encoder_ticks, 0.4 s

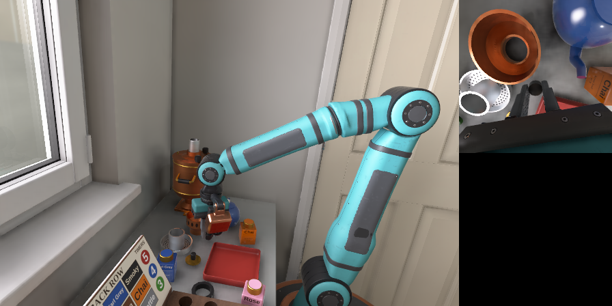R joints -30 -14 133 0 61 -116, 406 199 36, 0 -1 -100, -56 -83 0, 25. Camera -66 806 558, 54 -79 -30, -81 -58 8
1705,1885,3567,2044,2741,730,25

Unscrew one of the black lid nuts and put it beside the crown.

1705,1893,3580,2044,2719,730,0
